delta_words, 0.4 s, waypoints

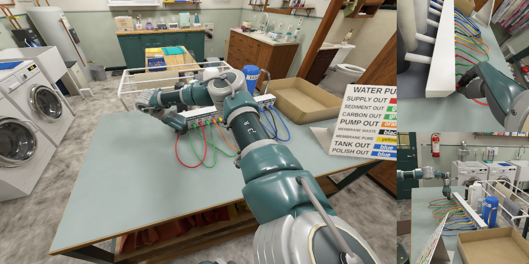R -88 483 524, 0 99 16, 100 1 -7, 1, tips 15 39 125, 20 55 126, 7 54 127, -10 43 56, -22 42 51. Base. Head -36 43. Camera 1381, 0 68 73, 100 0 0

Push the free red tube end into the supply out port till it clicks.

R down 1 away 3 ccw 4 close 1t505539480i499479491m497480488r500500500l500500500 B500500500
